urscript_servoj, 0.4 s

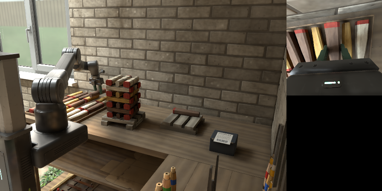R joints -29 83 19 -6 68 32, 807 315 81, 20 0 -98, -2 -100 0, 39. Torso joints 517. Base. Camera -689 -893 625, 84 45 -29, 48 -88 1
servoj([-0.5055, 1.4507, 0.3271, -0.1062, 1.1878, 0.5559])
rq_move(164)
set_torso([0.517])
set_base([0.000, 0.000, 0.0000])

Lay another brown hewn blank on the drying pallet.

servoj([-0.4226, 1.2798, 0.5688, -0.1279, 1.1307, 0.6725])
rq_move(194)
set_base([0.000, 0.000, 0.0003])
